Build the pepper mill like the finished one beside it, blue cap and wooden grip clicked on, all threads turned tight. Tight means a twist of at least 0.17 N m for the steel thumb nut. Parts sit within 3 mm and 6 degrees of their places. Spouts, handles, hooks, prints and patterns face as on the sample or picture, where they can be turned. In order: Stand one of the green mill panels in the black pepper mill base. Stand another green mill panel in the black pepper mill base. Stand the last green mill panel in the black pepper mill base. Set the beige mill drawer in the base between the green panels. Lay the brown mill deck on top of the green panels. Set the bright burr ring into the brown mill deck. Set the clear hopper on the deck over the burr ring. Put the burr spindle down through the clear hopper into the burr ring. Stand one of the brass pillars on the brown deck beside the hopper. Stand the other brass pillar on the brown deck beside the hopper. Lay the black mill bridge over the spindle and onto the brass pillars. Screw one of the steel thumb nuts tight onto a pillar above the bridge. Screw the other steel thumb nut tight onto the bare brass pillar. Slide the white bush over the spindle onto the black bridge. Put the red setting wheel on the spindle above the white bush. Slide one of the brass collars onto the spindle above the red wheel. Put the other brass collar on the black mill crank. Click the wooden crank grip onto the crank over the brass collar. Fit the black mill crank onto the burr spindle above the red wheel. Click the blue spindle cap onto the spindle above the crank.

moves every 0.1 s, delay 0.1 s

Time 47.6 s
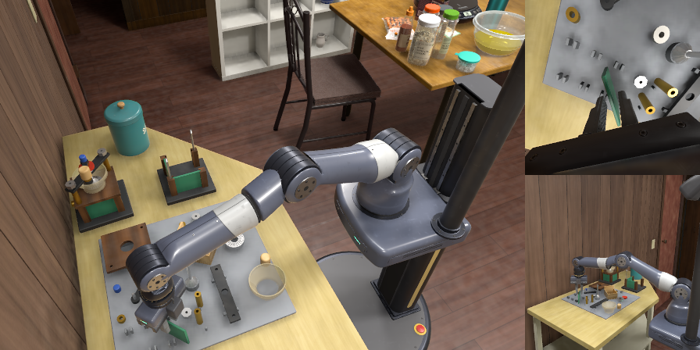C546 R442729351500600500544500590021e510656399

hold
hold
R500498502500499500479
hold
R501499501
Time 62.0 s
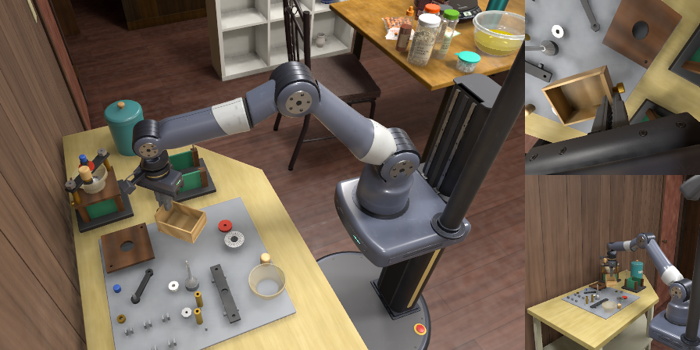C546 R433703424499600500413499550004e515624438

R511465539499544499500
R511471539500544500500
R511474538500544500500
R511474538500545500500
R511474539500545500500
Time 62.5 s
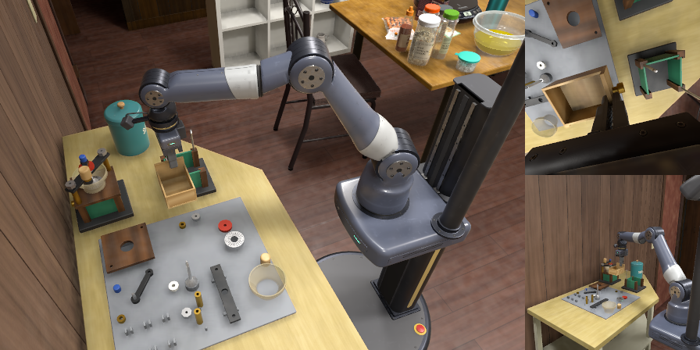C546 R438686445500600500477500597004e522617448

R511475539500545500500
R511475539500545500500
R511476538500544500500
R511479539499545500500
R511485539499545500500
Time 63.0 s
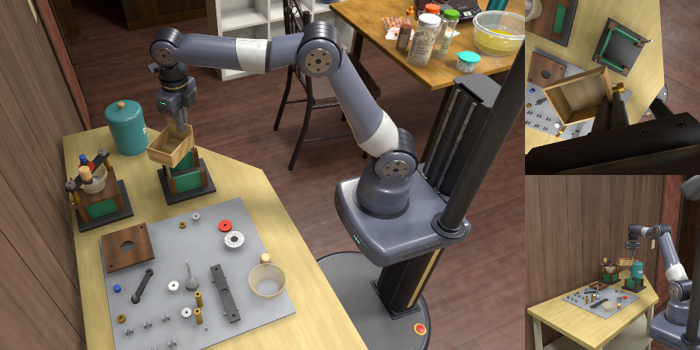C546 R443673466500600500558500582004e527613456

R510501535500541500500
R509520530500535500500
R505541517500521500500
R502555506
R501557500
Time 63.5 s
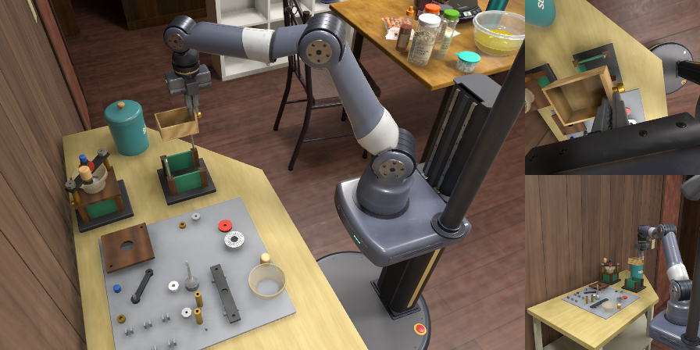C546 R447683480500600499593500536004e527614461

R501551499
R501540500
R501527500
R501513500
hold
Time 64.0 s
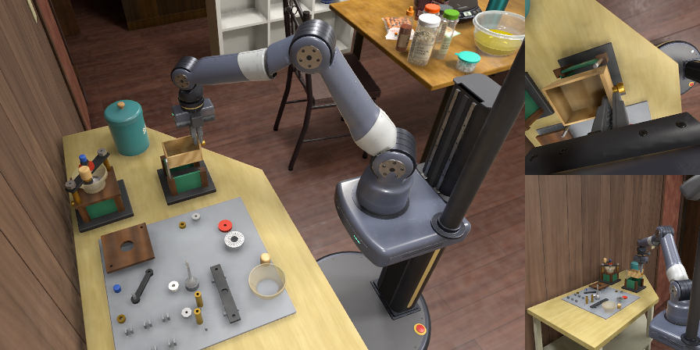C546 R447706480500600500593500536004e523617462

hold
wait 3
R501499499
hold
hold
hold
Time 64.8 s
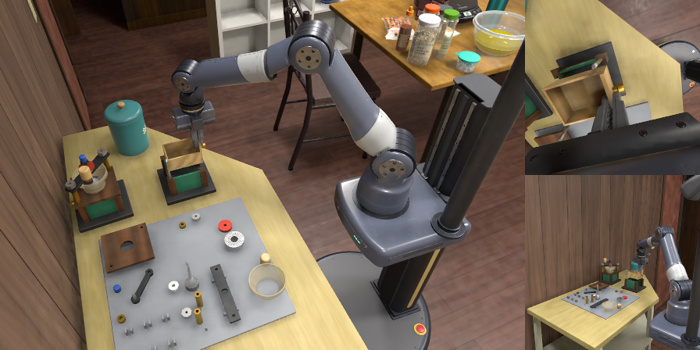C546 R447706480500600500593500536004e524617462

R502505500
R503511501
R503509501
hold
hold
hold
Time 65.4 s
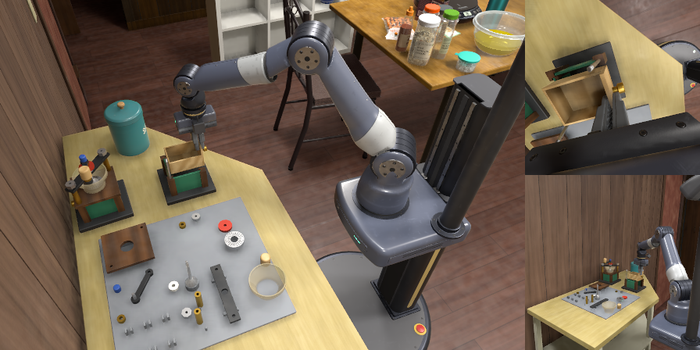C546 R448709480500600500593500536004e523618462

R500501500
R500503500
R501504500
R501504499
R501503500
hold
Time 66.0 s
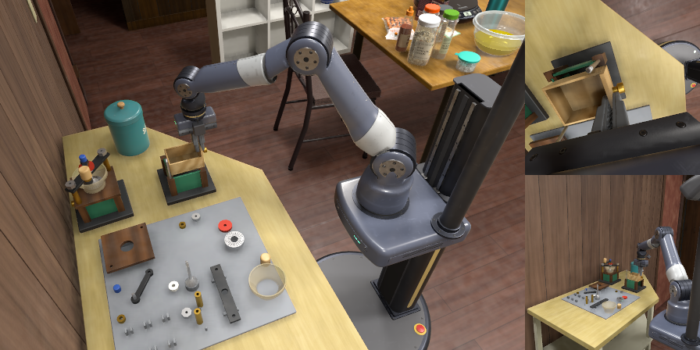C546 R448711480500600500593500536004e522618462

R501500500
hold
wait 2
R501508500
R501517500
R501522500
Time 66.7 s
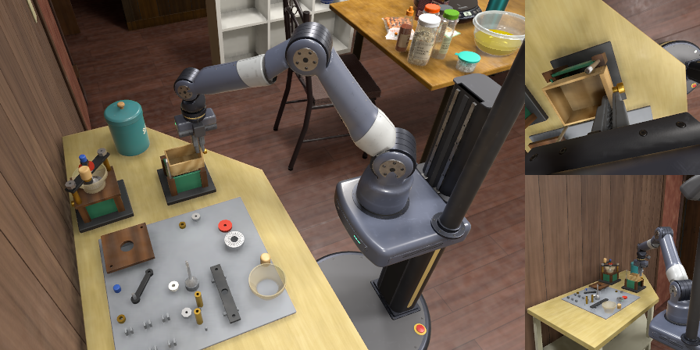C546 R448714480500600500593500536004e521620463

R500521500
R500521500501500500500
R501519500
R501515500
R501509500
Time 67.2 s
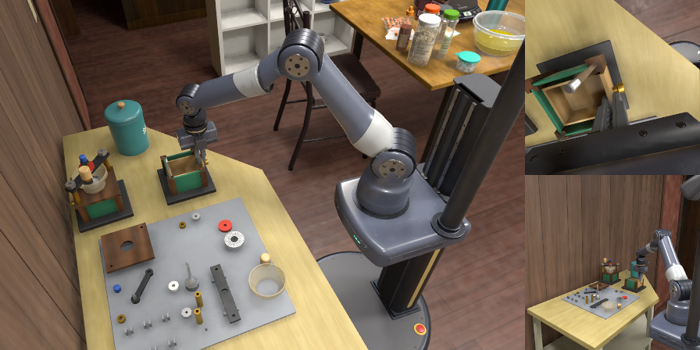C546 R447726480501600501593499536004e517623463

hold
hold
hold
R501499500500500500511
hold
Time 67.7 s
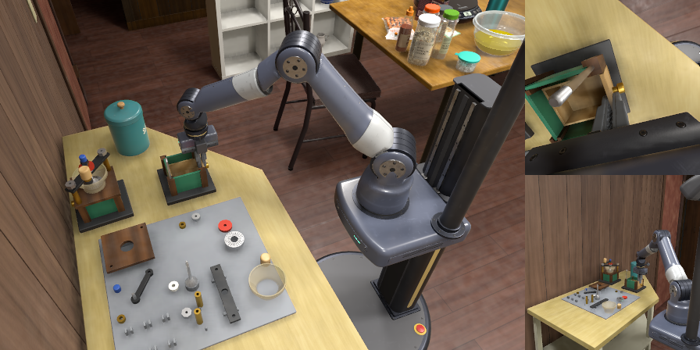C546 R447727480501600501593499536007e517624463

hold
hold
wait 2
R501488500
R501475499500500500540
R499461498500500500540
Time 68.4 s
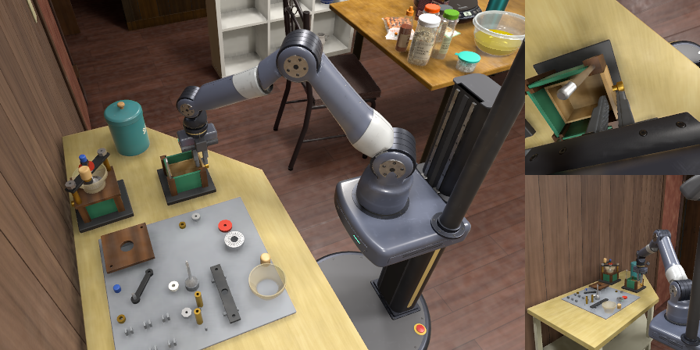C546 R447722480501600501593499536020e518622463

R498453494500500500538
R492448485
R487451474501500501500
R480462461502499501500
R476478452503499501500
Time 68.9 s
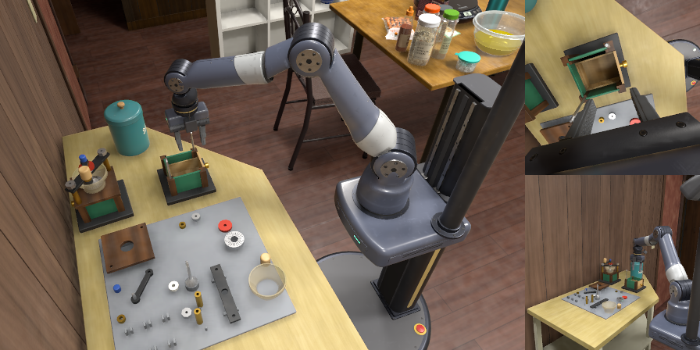C546 R441698469499600502593500537058e522617456

R472494447503500501500
R472504446503500501500
R472509446503499502500
R472511446502499502500
R473515447502500502500
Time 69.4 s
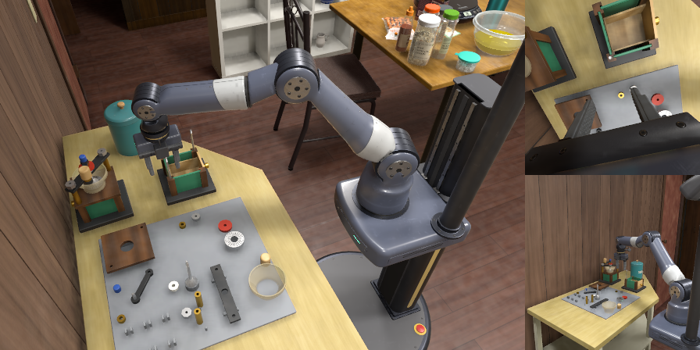C546 R426699440497600508593500537058e511628442

R473521449502500501500
R476530453502499501500
R479538459502499502500
R485544471
R491546481501500501500
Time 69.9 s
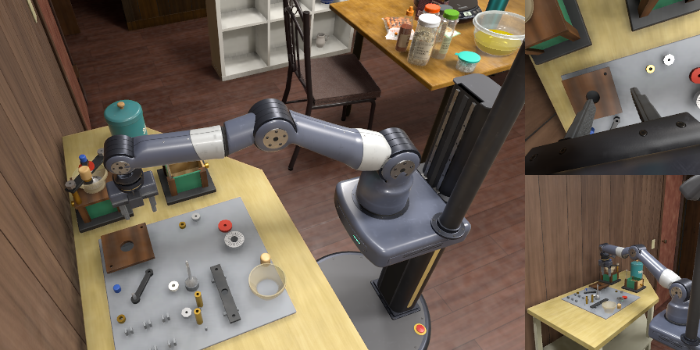C546 R414717416495599512592500538058e499652429

R495539491
R499527496
R500513500
R501503501
hold
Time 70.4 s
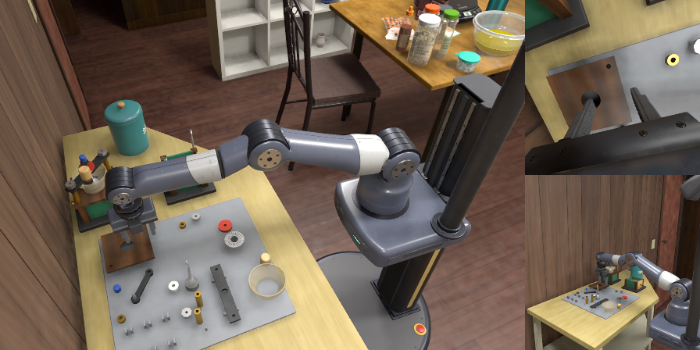C546 R412730414495599513593500538058e496659427

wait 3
R501499501
hold
hold
R500510501
R499519501
R500519501500501500500
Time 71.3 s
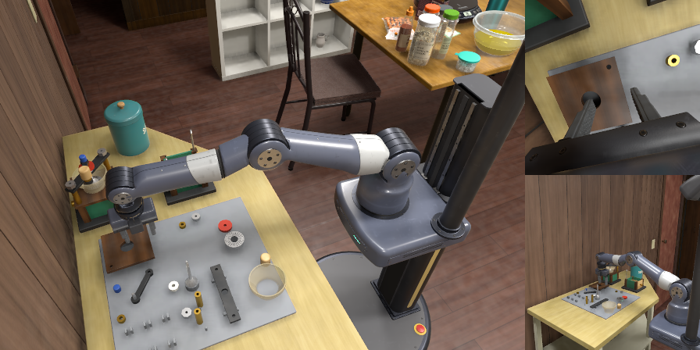C546 R412733414495599513593500538058e496661427

R501513500
R501506500
hold
hold
R501499501500500500460
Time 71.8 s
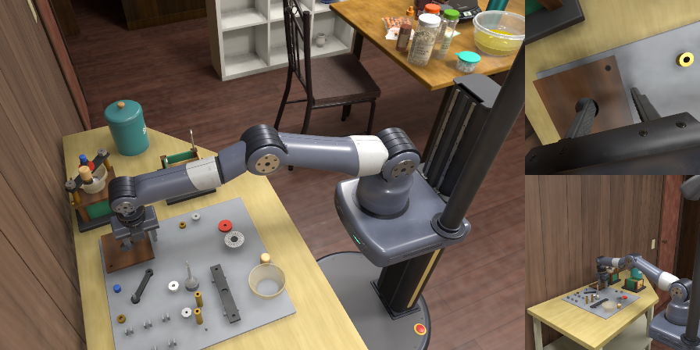C546 R412738414495599513593500537058e495663427

R501499501500500500460
R501499501500500500460
R501499500500500500460
R501499500500500500490
R501499500500500500490
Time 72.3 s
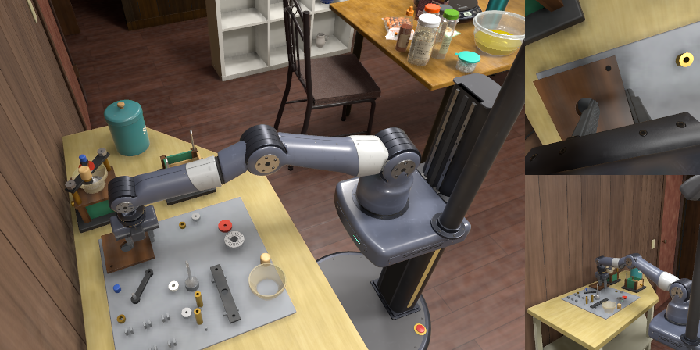C546 R412738414495599513593500537043e495663427

R501499501500500500490
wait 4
R501490500
R501479500
R501466500
R501457501500500501500
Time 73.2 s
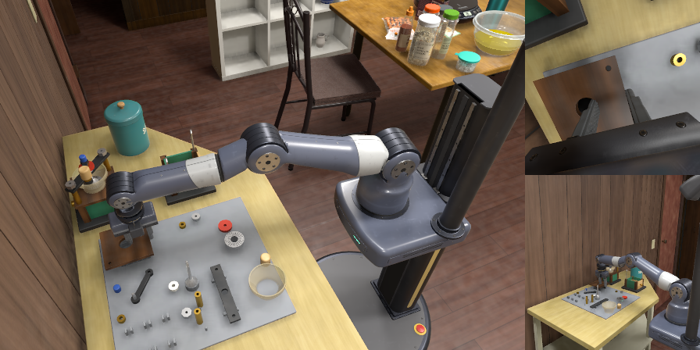C546 R412730414495599513593500537043e496660427

R501448502500500502500
R501441503499500503500
R502439506499500504500
R503438510499500505500
R506440515499500504500
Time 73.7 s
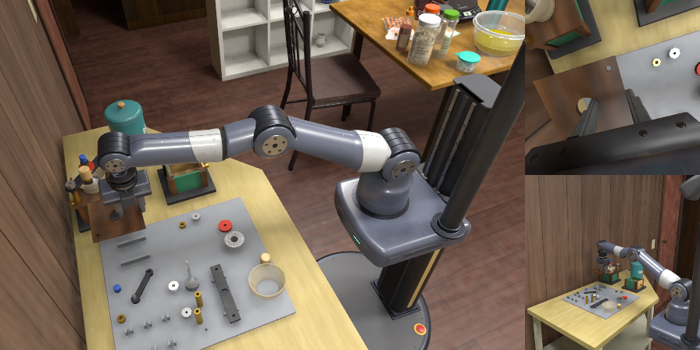C546 R412699416489599512593506537043e501647429

R509444522500500503500
R513452532501500500500
R518462542501500496500
R522477550501500494500
R524490555501500494500
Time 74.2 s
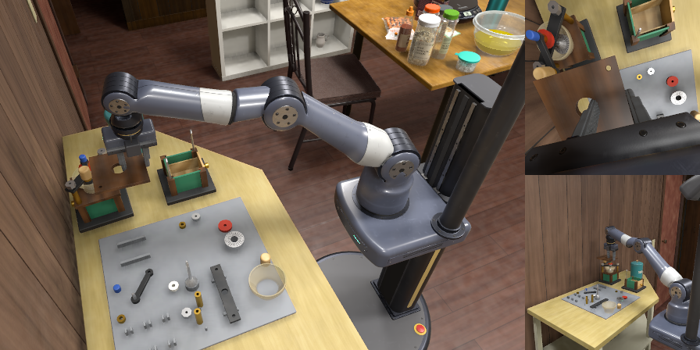C546 R420677435492599512593503537043e507634439

R524500556
R523505556500501499500
R524507557
R523508555
R523513554
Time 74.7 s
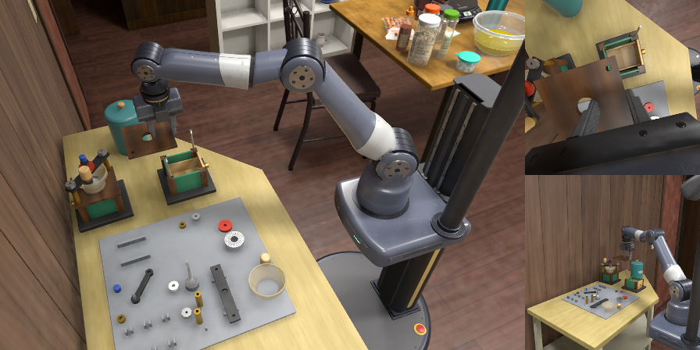C546 R432680465495599512593500537043e519620452

R522518553
R519526546
R514531535
R509529520
R505522509
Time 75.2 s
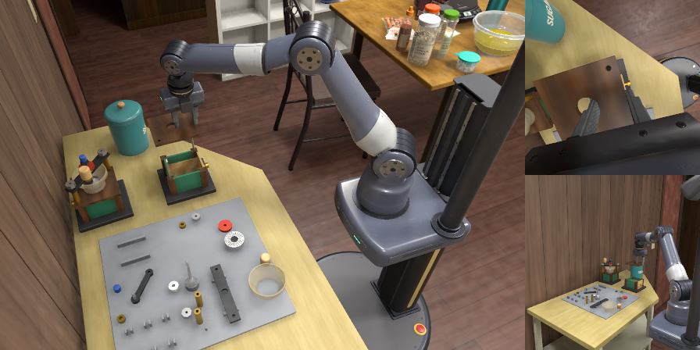C546 R440694486495599512593500537043e523617461

R502512502
hold
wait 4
R501499499
hold
hold
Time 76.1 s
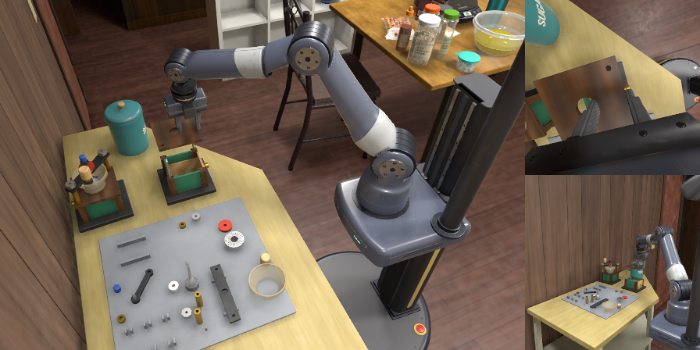C546 R440697487495599513593500537043e523617461

hold
R504501492
R506504486
R506507485
R505508490
R503506494
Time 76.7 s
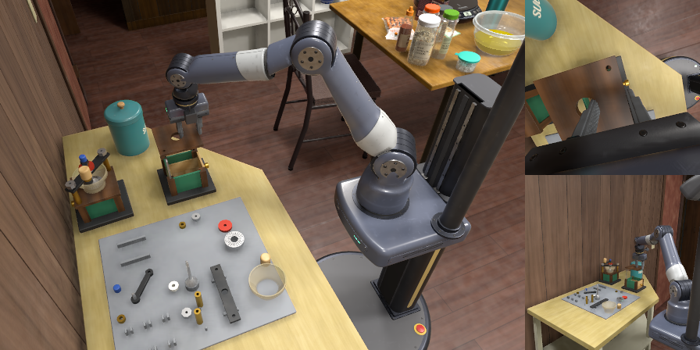C546 R442700481495599513593500537043e524616459

hold
hold
hold
R501500501500501500500
R501502501
R501503501
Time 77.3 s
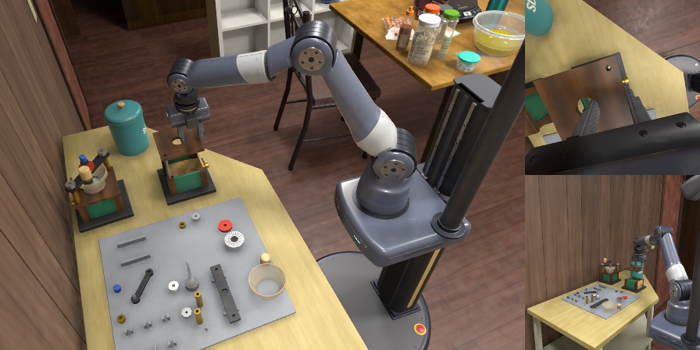C546 R443701481495599513593500536043e524616459

R502504500499500500500
R502504500
R501504500500500500500
R501504500
R501504500
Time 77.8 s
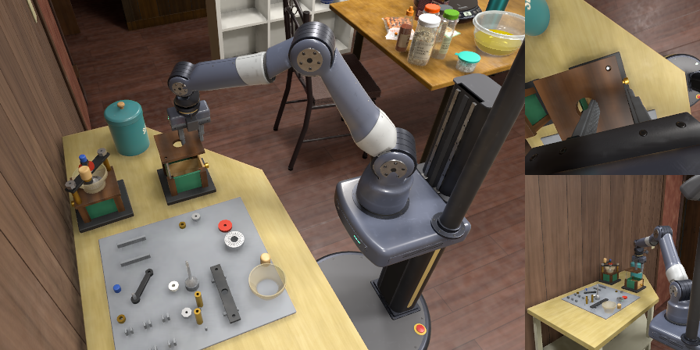C546 R443704481496599512593500536043e523617459

R501503500
R501503500
R501503500
hold
hold
